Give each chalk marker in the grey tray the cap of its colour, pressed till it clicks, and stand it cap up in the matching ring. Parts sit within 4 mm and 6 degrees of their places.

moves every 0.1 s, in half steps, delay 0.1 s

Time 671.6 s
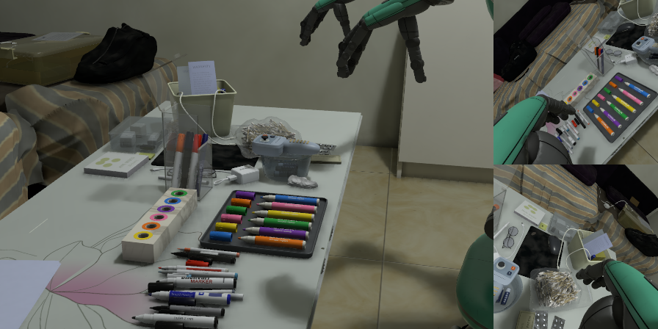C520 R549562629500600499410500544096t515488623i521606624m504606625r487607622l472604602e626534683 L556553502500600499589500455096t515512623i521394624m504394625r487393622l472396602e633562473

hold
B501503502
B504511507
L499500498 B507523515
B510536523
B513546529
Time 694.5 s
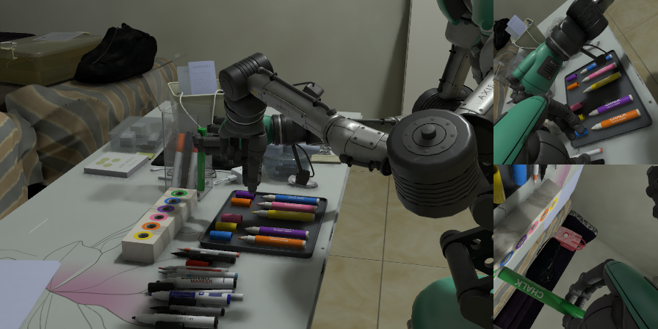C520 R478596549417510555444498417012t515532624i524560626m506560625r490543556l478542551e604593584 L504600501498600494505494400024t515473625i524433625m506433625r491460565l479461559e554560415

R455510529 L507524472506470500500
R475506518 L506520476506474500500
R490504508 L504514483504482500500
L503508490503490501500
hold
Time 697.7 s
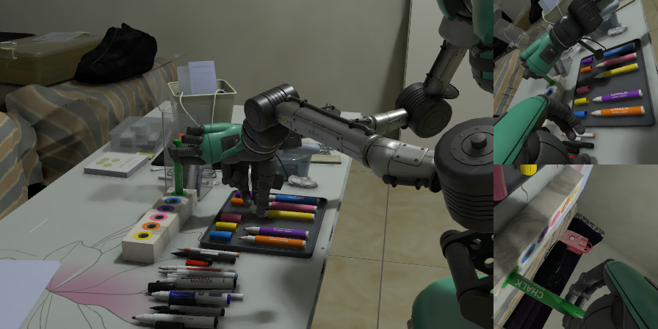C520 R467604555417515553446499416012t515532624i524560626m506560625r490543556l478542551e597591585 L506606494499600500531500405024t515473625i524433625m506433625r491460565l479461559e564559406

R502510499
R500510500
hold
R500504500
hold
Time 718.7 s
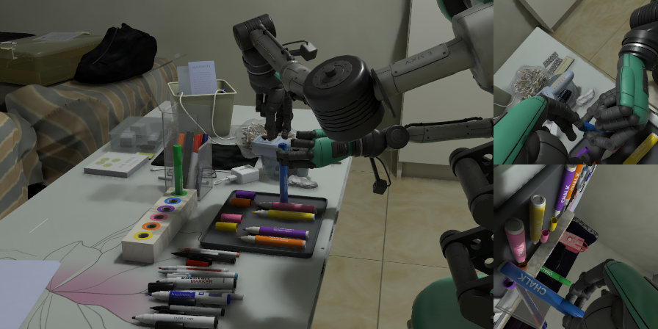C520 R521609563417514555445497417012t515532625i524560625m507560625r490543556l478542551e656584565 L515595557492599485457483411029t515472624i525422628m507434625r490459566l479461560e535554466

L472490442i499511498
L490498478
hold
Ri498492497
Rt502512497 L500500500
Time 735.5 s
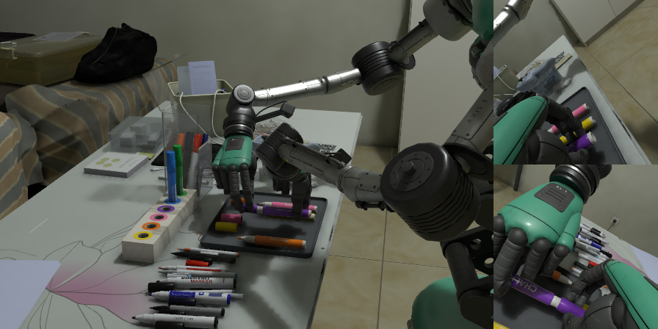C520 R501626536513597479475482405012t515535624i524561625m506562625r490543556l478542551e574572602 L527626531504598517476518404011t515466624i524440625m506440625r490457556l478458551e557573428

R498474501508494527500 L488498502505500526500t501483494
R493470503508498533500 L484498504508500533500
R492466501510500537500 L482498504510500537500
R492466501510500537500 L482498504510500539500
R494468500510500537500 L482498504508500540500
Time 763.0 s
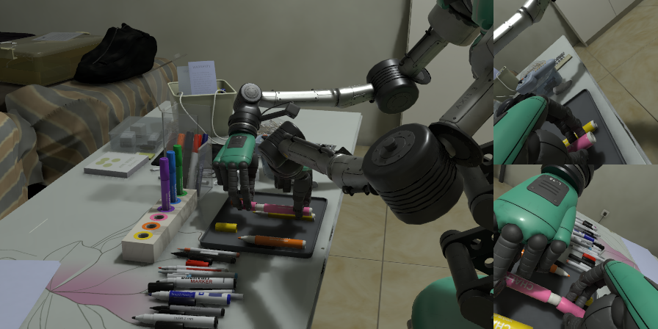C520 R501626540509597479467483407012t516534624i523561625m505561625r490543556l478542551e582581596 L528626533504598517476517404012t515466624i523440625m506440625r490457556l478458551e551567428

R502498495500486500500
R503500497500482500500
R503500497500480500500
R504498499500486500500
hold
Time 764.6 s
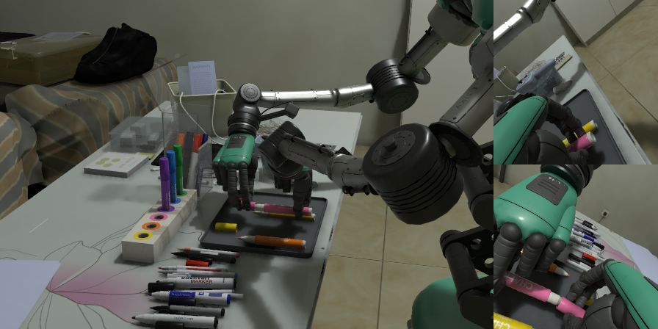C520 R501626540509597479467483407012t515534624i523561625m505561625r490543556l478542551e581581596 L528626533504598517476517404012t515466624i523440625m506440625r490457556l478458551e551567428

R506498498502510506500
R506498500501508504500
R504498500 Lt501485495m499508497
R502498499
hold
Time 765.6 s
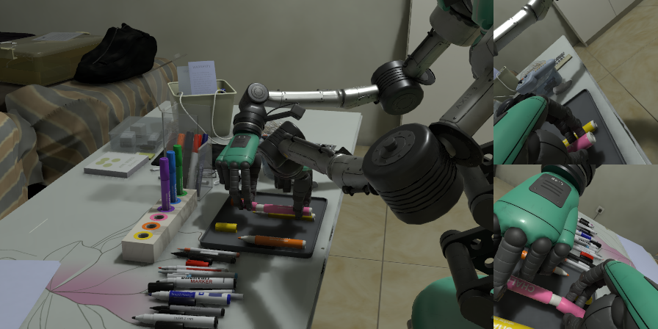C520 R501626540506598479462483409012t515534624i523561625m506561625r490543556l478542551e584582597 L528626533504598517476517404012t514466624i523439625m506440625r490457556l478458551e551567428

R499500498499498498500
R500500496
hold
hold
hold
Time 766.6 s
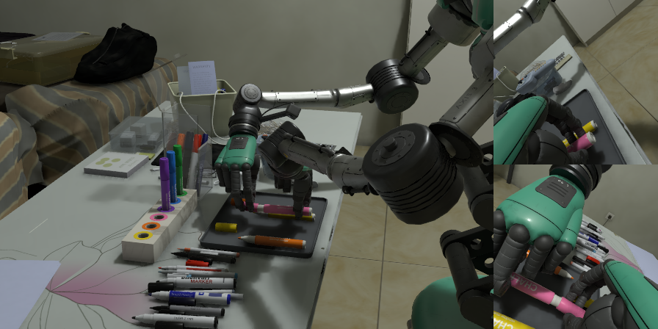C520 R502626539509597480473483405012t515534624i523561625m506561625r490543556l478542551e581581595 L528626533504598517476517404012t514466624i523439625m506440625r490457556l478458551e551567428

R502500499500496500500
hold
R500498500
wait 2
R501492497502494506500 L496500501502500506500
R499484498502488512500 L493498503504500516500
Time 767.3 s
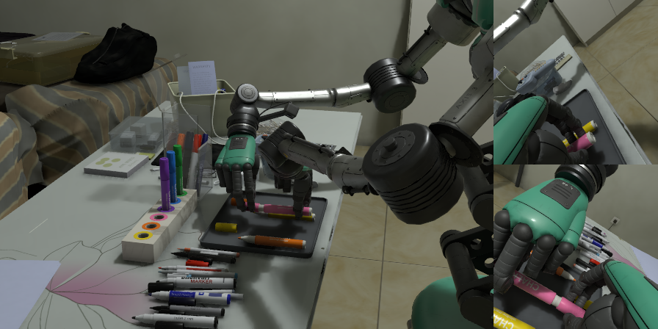C520 R502626539510597480476483404012t515534624i523561625m506561625r490543556l478542551e580580595 L528626533504598517476517404012t514466624i523439625m506440625r490457556l478458551e551567428

R496476500506490521500 L488498502505500526500
R494472502509496529500 L486498503507500531500
R492470501508500533500 L484498504508500533500
R493470503508500533500 L484498504506500534500
R493468503508500533500 L484498504507500536500
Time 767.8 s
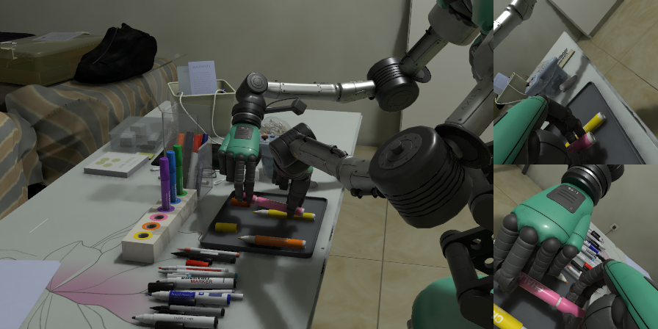C520 R500621539491599486485485402012t515534624i523561625m506561625r490543556l478542551e583580598 L524626534483596522473517405012t514466624i523439625m506440625r490457556l478458551e553567425

R496470501509500535500e527500526 L484500504509500535500
R498472501509500535500 L486500503509500535500
R500474500509500535500 L486502503507500536500
R502476499509500535500 L484502504507500536500
R504480499509500535500 L486504503509500535500
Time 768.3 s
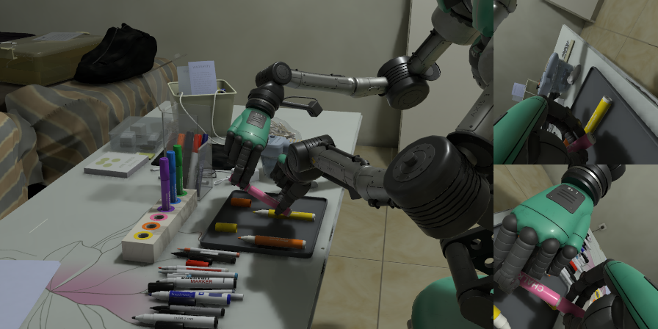C520 R498613540462592494489489401012t515534624i523561625m506561625r490543556l478542551e590581604 L519625536454584529468514406012t514466624i523439625m506440625r490457556l478458551e557570422

R507484497509500535500 L488508502509500535500
R510488498508502533500 L491510503509500535500
R514492497508502533500t500515495m500493497 L493514503507500536500t500485495
R516498496507500536500 L494518500507500536500
R518502496508500533500 L496520500506500534500
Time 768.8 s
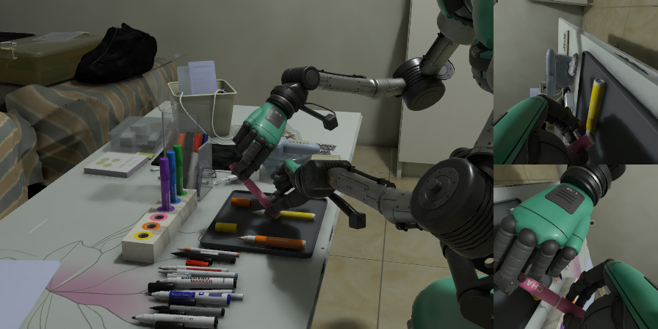C520 R499608540436576501491493401012t515534624i523561625m506561625r490543556l478542551e600582607 L515627537431564535464511407012t514466624i523439625m506440625r490457556l478458551e567577422

R518504496507500530500 L496520501507500530500
R514502497506500521500 L498514501506500521500
R508502499503500514500 L500508500503500514500
R504500499 L499504498
hold
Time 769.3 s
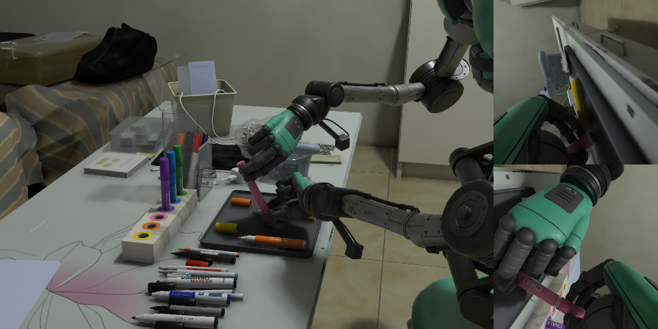C520 R502608539420560505492497400012t515534624i523561625m506561625r490543556l478542551e610583608 L514630537419545537462507408012t514466624i523439625m506440625r490457556l478458551e577583425

hold
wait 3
L499500503
hold
hold
hold
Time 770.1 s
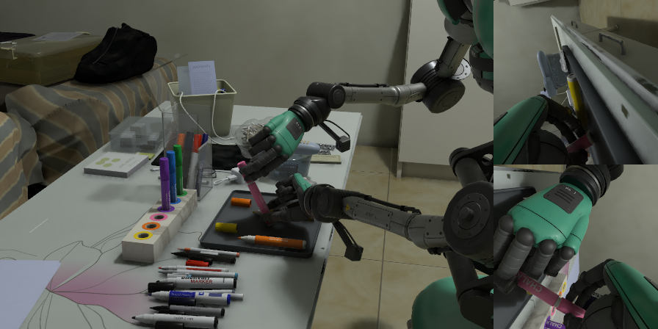C520 R502608539420559505492496400012t514534624i523561625m506561625r490543556l478542551e610584608 L514630537419544537462507408012t514466624i523440625m506440625r490457556l478458551e577584425

Re493492509
Re478474532
Re465458549
Re461450551
Re461450544 Lt502485495
R498500501500500500500e463452537
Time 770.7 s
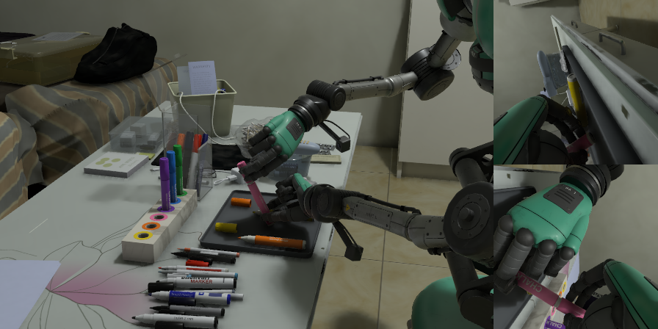C520 R502608539420559505492497400012t514534624i523561625m506561625r490543556l478542551e604577616 L514630537419544537462507408012t514466624i523440625m506440625r490457556l478458551e577584425

R499500503e467454532 Lt501487495i500506498m500506497
R503502501501500504500e485474516 Lt500494498i500502499m500503499
R506506500502500510500e505498502 L502500499t500501500i500499500m500499500
L514492491
R502502499501500504500t502515495 L526484478497500499500t500502500i500498500m500498500
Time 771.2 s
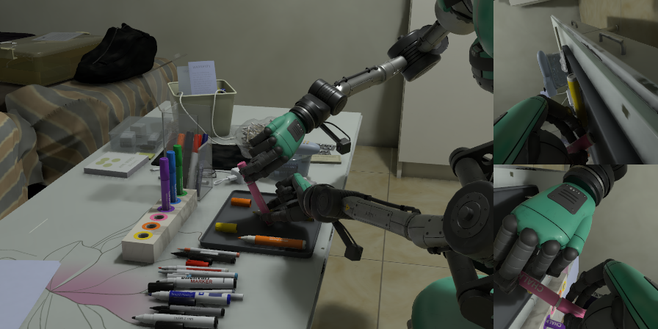C520 R502609539418557505492497400012t514534624i523561625m506561625r490543556l478542551e599569622 L514630538419544537462507408013t514467624i523439625m506439625r490457556l478458551e577584425

L518480451492500490500t500502500i500497500m500498500
R502500499501500502500 L497484422486500480500t500504500i500496500m500496500
R505498496501504504500 L478484406481500473500t501504500i500497500r500500503l500502504
R509498495505508507500 L469482405481500471500r500501504l500501503
R514496493509514512500 L462468422480498469500r500502507l501502506
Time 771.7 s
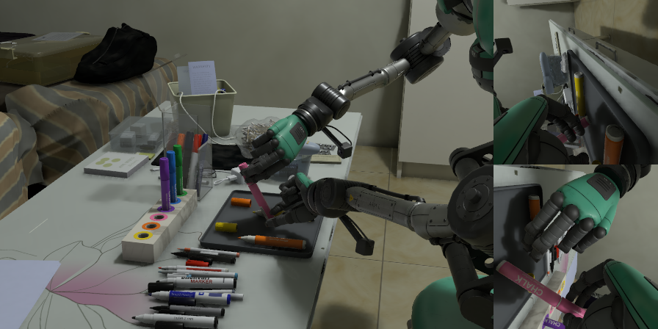C520 R503609539416554506491498400012t515534624i523561625m506561625r490543556l478542551e601570621 L516627523425557533462503408022t514471624i523435625m506435625r490457556l478459552e572572412

R520496490513518517500 L458454445477498468500r500501504l501500503
R524496489514522520500 L455440470477498466500r500500504l500500503
R524496489512526521500 L454430485477498466500r500500502l500500502
R524496491512528521500 L453426494479500465500m501500500r500500502
R524498491510526522500 L454426498479500465500r500500502
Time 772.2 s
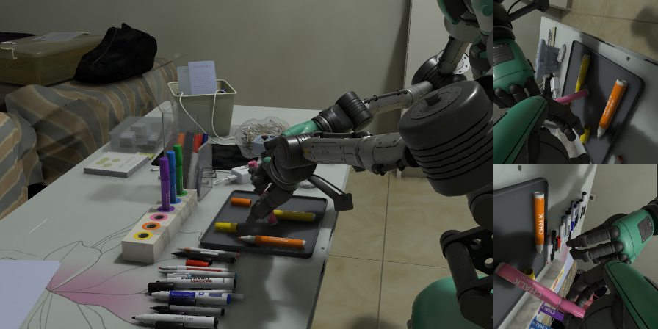C520 R507608537412541525475505403012t515534624i523561625m506561625r490543556l478542551e613583609 L506617510443580518463495407023t514473624i523434625m506434625r490459563l478460557e554548407

R524500489511526524500 L455426500479500467500r500500502l501500501
R526502488511526524500 L459428505477500468500
R522500490508524521500 L476438522477500468500r500501501
R518500491506520517500 L496450546479500467500
R513500495505514513500 L520470571481500471500
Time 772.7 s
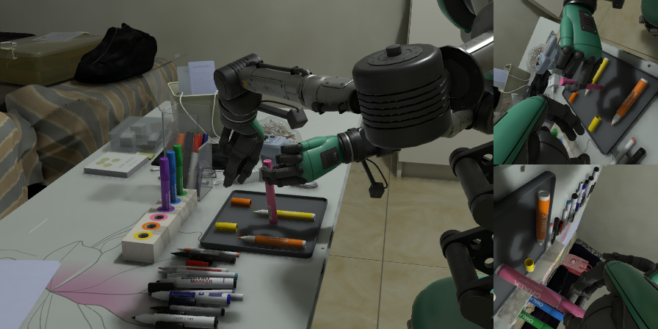C520 R513608536415522548452506412012t515534624i523561625m506561625r490543556l478542551e631592587 L496600510469595501460488409023t514473624i523434625m507434625r490459566l479460559e542539418

R509500497503510509500e507502485 L541486587483500477500
L550496588485500482500
L546498579488500485500e475494576
L534500558491500488500
L522500537495500493500
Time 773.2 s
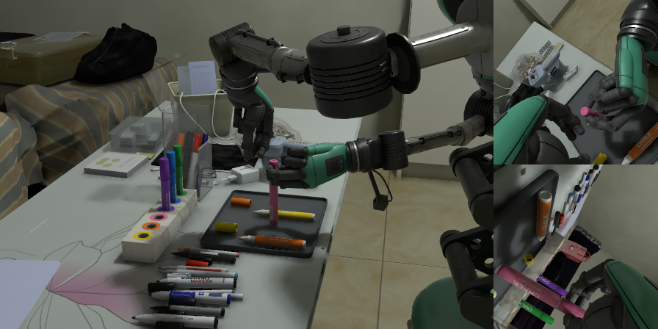C520 R515608535418515555445504416012t515534624i523561625m506561625r490543556l478542551e634592582 L506596529489598487457483411023t514473624i523434625m507434625r490460566l479460559e532538439

L511500517499500496500
hold
hold
hold
R500500500 L507506495
R500502500 L514512493
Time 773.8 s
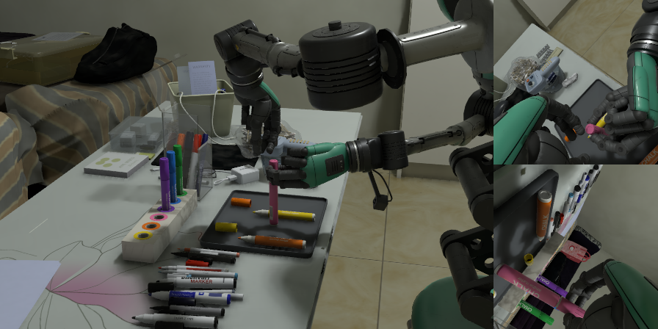C520 R515608535418515555445504416012t515534624i523561625m506561625r490543556l478542551e634592582 L509596534492598484457483412023t514473624i523434625m507434625r490460566l479460559e530538445

L512514493
R500502500 L506514498
L500516500
R498502501 L500518500
L500516500
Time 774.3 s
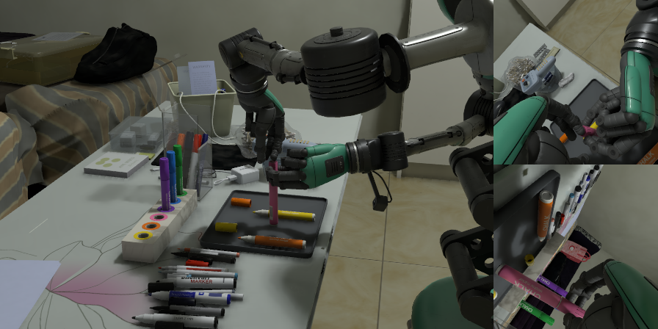C520 R515608535418515555445504416012t515534624i523561625m506561625r490543556l478542551e634592582 L511599533492598484457483412023t514473624i523434625m507434625r490460566l479460559e531540443

R499502503 L499520498i501498501
L499524496i501496502
R497502503 L499526496i501494503
Rt504514495m500490496 Li501491503
Li502489504
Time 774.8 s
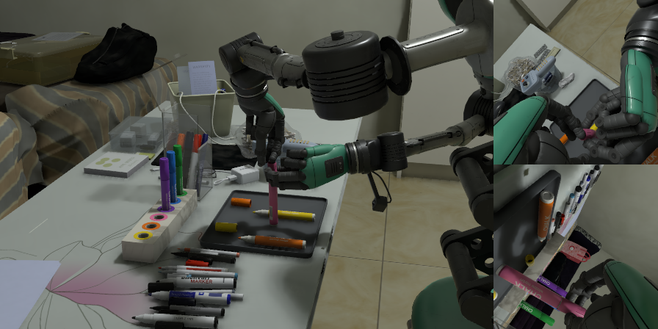C520 R515608535417515554446504416012t514535623i524562625m506563625r490543556l478542551e633592582 L511601534493599486457484411020t514473624i523441623m507434625r490460566l479460559e531541444

Li502486504
Li502485505
Rt503512496m499491496 L497518493i502483505
Rt503511497i499493498m499491497 L497502493i502482505
Rt503510497i499494498 L498482490i503481504
Rt503510497i500495498m499493497 L491466476i503483503e499476479
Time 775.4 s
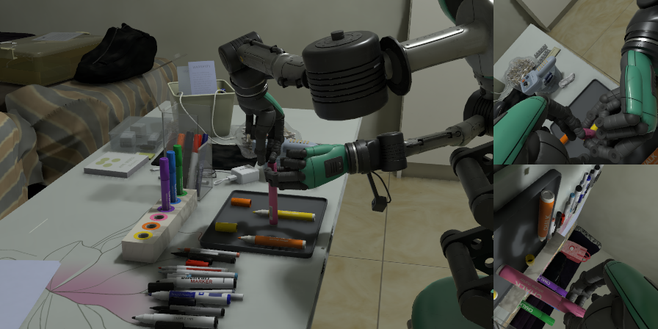C520 R515609535418515555445504416012t515534624i524561625m506562625r490543556l478542551e633592582 L511600534493599486457484411022t514473624i523437625m507434625r490460566l479460559e531541443

Ri500496499m500495498 L480456458e502472465
Ri500497499 L466460432501498502500i499507498e509476450
R502498499t502510497m500496498 L461476412500496500500i498512498e517486438
R500482500 L460492400502488499500i498511498e528494426
R497462497m499495498 L470506398506480498500e538500420
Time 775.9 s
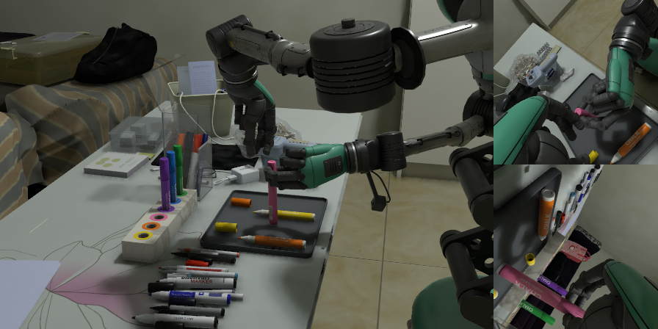C520 R515608536418515555445504416012t516534624i524561625m506561625r490543556l478542551e633593582 L505592520492599485458483411027t514473624i525428627m507434625r490460566l479460559e533536433

R477448489 L481518403506470500500
R457450482 L489524412508466499500
R430466473e427518472 L495532417508464499500
R413482466e396514483 L495532417508462499500
R404490461498500501500e371502499 L495530417508462499500
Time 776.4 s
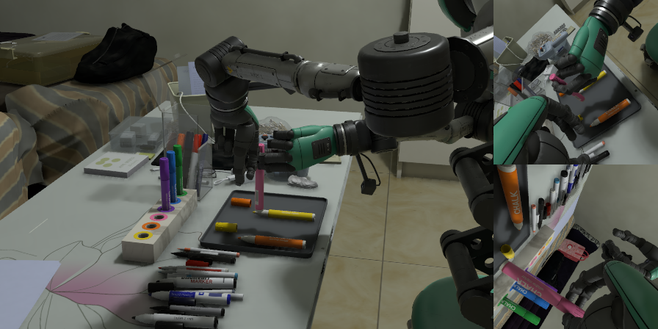C520 R507598532418515555445504416012t516534624i524562625m506561625r490543556l478542551e625594579 L500596497496599490482489402024t514473624i524433626m507434625r490460566l479460559e545537413

R404490461e369488504 L493528417508464499500
R403490464e388482486 L493530419508464499500
R403492468e408482466 L495530419508464499500
R402496477e422480463 L496526427508466499500
R404500493498498501500t500509498m500496499 L496522437506472500500
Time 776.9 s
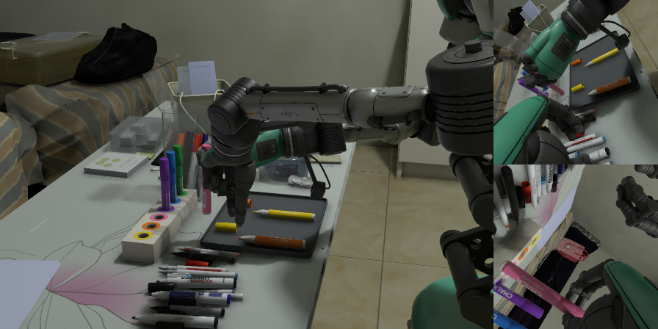C520 R482596523418515555445504417012t516534624i524562625m506561625r490543556l478542551e595592574 L498604476499600497515497401024t514473624i524433626m507434625r490460566l479460559e560536398

R415506513 L497516456504480500500
R431510526 L498510471503488501500
R454510526
R473506519 L500500496500498500500
R488504509
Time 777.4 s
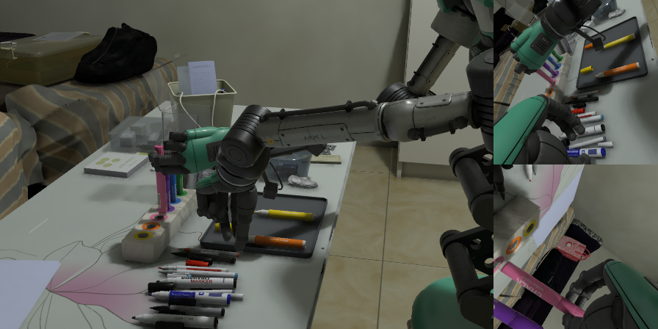C520 R463597524418515555445503416013t516534624i524562625m506561625r490543556l478542551e582587570 L498608465499600501530501405024t514473624i524433626m507434625r490460566l479460559e567535394

hold
R501500502
hold
hold
hold
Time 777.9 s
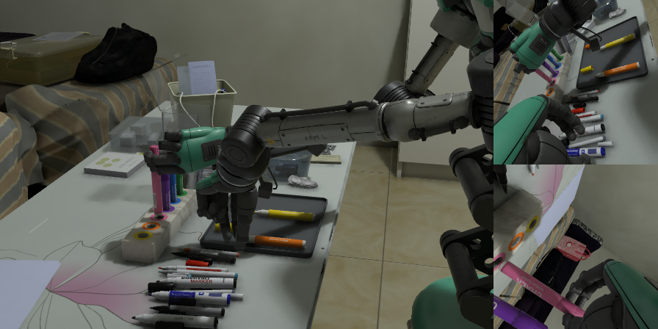C520 R460597526417515554446503416013t516534624i524562625m506561625r490543556l478542551e581587570 L498608465500600501531501405024t514473624i524433626m507434625r490460566l479460559e567534394

R500502500
R500506504
R500506504t499509497m500495498
R501504504
R500504500
R500506500
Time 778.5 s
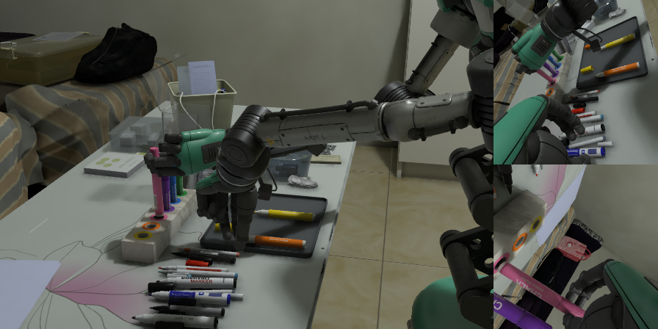C520 R460599527417515554446503416013t515534624i524562625m506561625r490543556l478542551e581587571 L498608465500600501531501405024t514473624i524433626m507434625r490460566l479460559e567535394

R500506500
R500506500
R500510500
R500500500
Rt502509497
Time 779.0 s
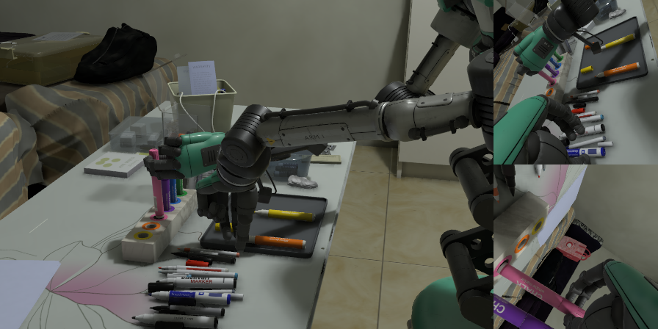C520 R460600527417515554446503416012t514534624i524562625m506561625r490543556l478542551e581587570 L498608465500600501531501405024t514473624i524433626m507434625r490460566l479460559e567534394

R501498502
hold
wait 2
R500498500
R500496500
hold
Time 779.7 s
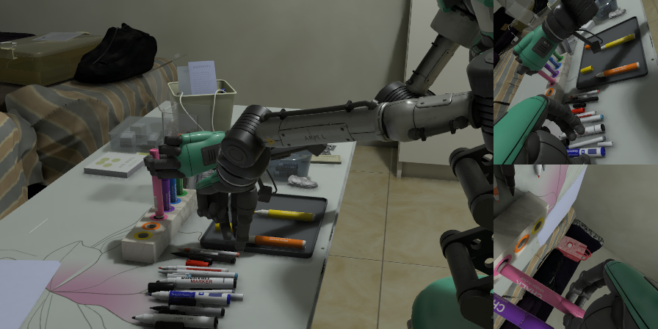C520 R460600527417515554446503416012t515534624i524562625m506561625r490543556l478542551e581587570 L498608465500600501531501405024t514473624i524433626m507434625r490460566l479460559e567535394

hold
hold
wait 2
R502496499
hold
hold
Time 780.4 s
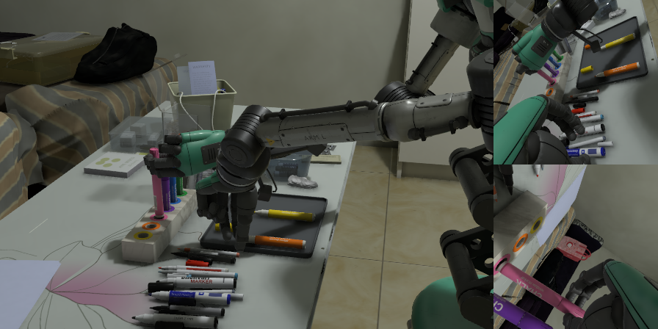C520 R460599527417515554446503416012t515534624i524562625m506561625r490543556l478542551e581587570 L498608465500600501531501405024t514473624i524433626m507434625r490460566l479460559e567535394

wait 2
R498498501
R496500500
R497504499
R500508500t502509497m500494497
R501508502
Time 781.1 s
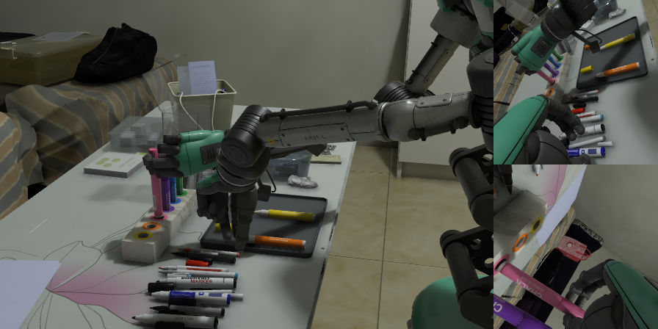C520 R460599527417515554446503416012t515534624i524562625m506561625r490543556l478542551e581587570 L498608465500600501531501405024t514473624i524433626m507434625r490460566l479460559e567535394

R500508500
R500510500
R502512499
R500510500
R500510500
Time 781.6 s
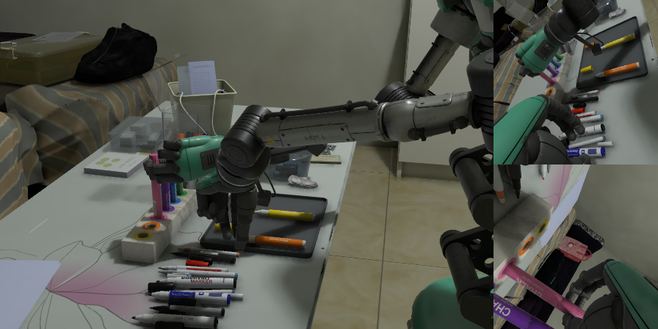C520 R460602527417515554446503416012t516533624i524562625m506561625r490543556l478542551e581587570 L498608465500600501531501405024t514473624i524433626m507434625r490460566l479460559e567535394

R500510500
R502512499
R500512500
R500512500
R500510500
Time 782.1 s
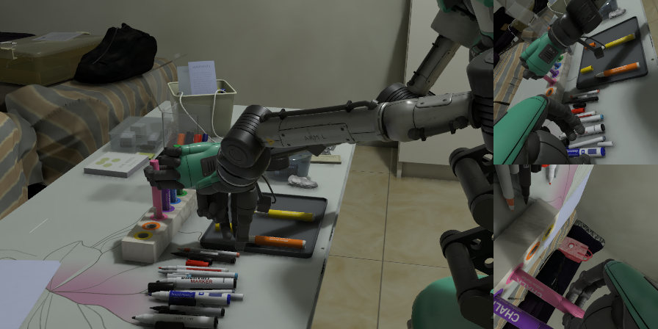C520 R460605527417515554446503416012t516533624i524562625m506561625r490543556l478542551e582587569 L498608465500600501531501405024t514473624i524433626m507434625r490460566l479460559e567535394

R502510499
hold
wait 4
R499502503
hold
R500498500
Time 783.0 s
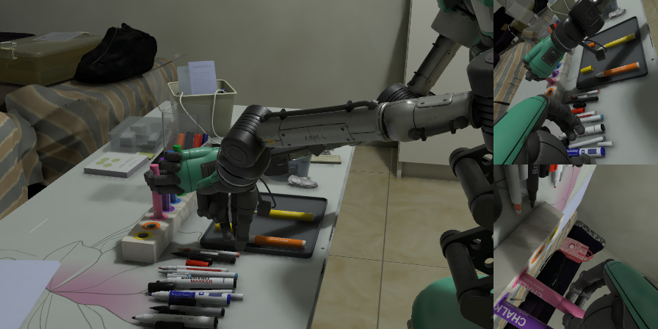C520 R460607527417515554446503416012t516533624i524562625m506561625r490543556l478542551e582587568 L498608465500600501531501405024t514473624i524433626m507434625r490460566l479460559e567535394

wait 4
R500500500
Rt500507498i499498499m500496498 L501500502
R501500502t500502500i500499500m500499500 L506502511500504500500
R504500499t500499500i500501500m500501500 L512506521500508500500
R521498488t500499500i500501500m500501500 L516508530500510500500
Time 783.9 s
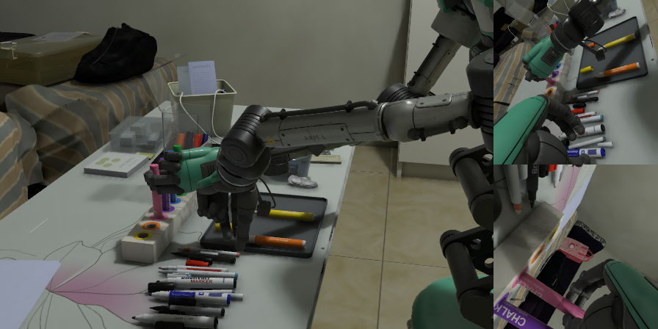C520 R460607527417515554446503416013t516533624i524562625m506561625r490543556l478542551e582587568 L498608466500600501531501405024t514473624i524433626m507434625r490460566l479460559e567535394

R539498479499500496500t500498500i500502500m500502500 L520510537500512500500
R552500489494498485500t500498500i500503500m500503500 L526512546500514500500
R554504508488496473500t500497500m500503500r500499502l500499501 L528514553500518500500
R549510529481494460500m500503500l500499504 L531516559500520500500
R541514542477492451500t500498500r500498506l500499503 L532516563500520500500
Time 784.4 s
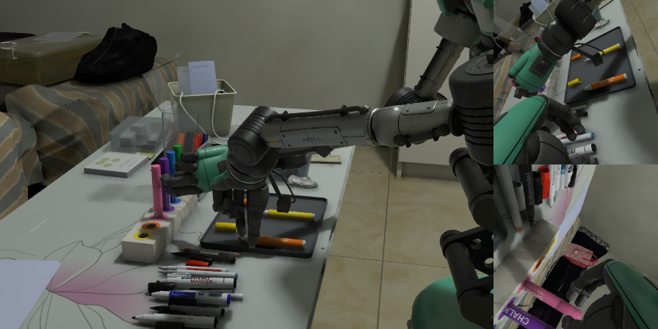C520 R469608525419526552447505415019t515530624i524565625m506564625r490543556l478541551e588590572 L504611476500600501518501402024t514473624i524433626m507434625r490460566l479460559e563538397

R535516549476492447500r500499504l501499506 L532516563500520500500
R534516551476492447500t500499500l501500503 L532516563500520500500e469514526
R534516551476492447500r500500502l500500503 L534518562500520500500
R533516554475492445500r500500502l500500502 L532516563500520500500
R531516555475494445500r500500502 L534516562500520500500
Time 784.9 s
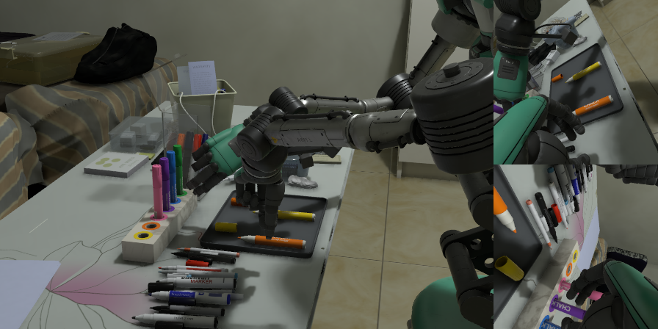C520 R480614536436567537457508410022t515528624i524566625m506566625r490541562l478540557e587586590 L512616492500600500500500400024t514473624i524433626m507434625r490460566l479460559e556542403

R531518555473494446500r500500502 L533516560500520500500
R531518555474494448500r500500502l501500501 L532516558500520500500
R531518555476492447500 L529518555500518500500
R529520555476492447500l501499501 L524520547500516500500
R528520553476494447500r500499501 L518522536500512500500
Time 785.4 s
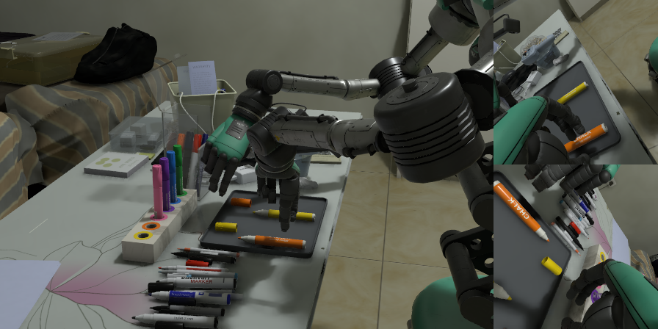C520 R489619547469593518465507406023t515528624i524566625m506566625r490541565l478540559e583580600 L520619506500600500484500401024t514473624i524433626m507434625r490460566l479460559e549548412

R526520548478494453500 L513524523500508500500e489510521
R521516539481496460500 L507524514e493506515
R514510527487496471500 L503516507501502502500
R511506517493498481500 L501510502
hold
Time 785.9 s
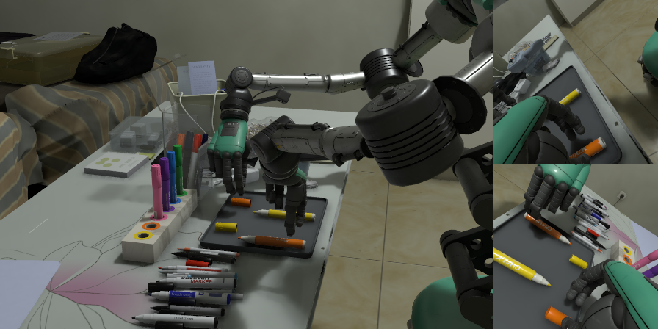C520 R497625559510599498473500404023t515528624i524566625m506566625r490540566l479539560e577575600 L523626514500600500476500403024t514473624i524433626m507434625r490460566l479460559e546551418

R503502503499500498500
hold
R500500500
hold
hold
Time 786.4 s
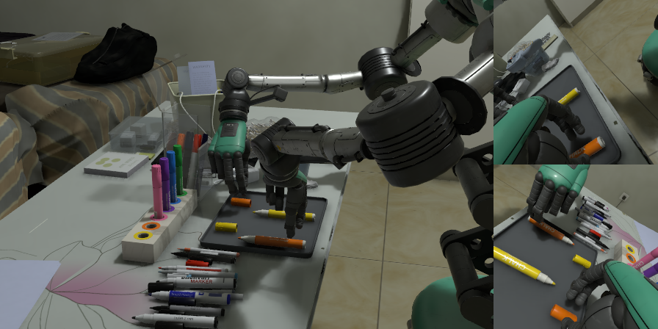C520 R498625560513599496474500404023t515528624i524566625m506566625r490540566l479539560e577575600 L523626514500600500476500403024t514473624i524433626m507434625r490460566l479460559e546551418

hold
hold
R500514500i500499500m500499500 L502514499i500503500m500502500
R500526500t500502500 L502528499t501498499i500503499
R500532500t500507499i499496499m500497499r500501498l500501498 L503532501499500498500t501493498i500505498m499504498r500500498l500500499
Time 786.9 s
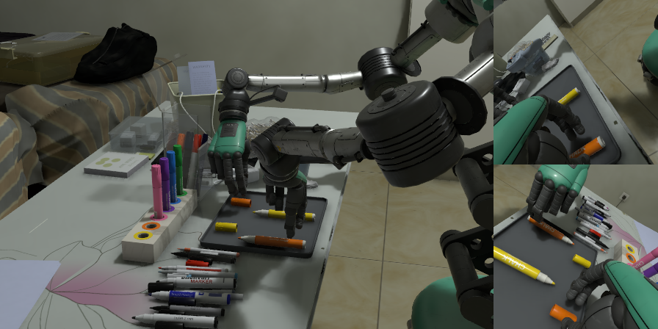C520 R498626560513599497474500404023t515528624i524566625m506566625r490540566l479539560e576575599 L523627514499600500476500403024t514473624i524434626m507434625r490460566l479460559e547552418

R500524500t500501500i500499500m500499500r500501500l500501500 L501524502t501500500i500501499m500501499r499500500l500501501
R500520500498502501500t500506499i499497499m500497499r500500499l500500499 L502518499t501495500i500503500m500503499r500500499l500501500
R502516499t500497501i500501501m500500501r500500501l500500501 L501516497t501491498i499505499m500505499r500500497l500500498
R500508500500500500500t500503500i500499500m500499500 Lt501486496i499507498m499507498l501500497
R500502500t500496501i500501501m500501501r500500501l500500501 Lt499503501i500497501m500497501r500500501l500500501
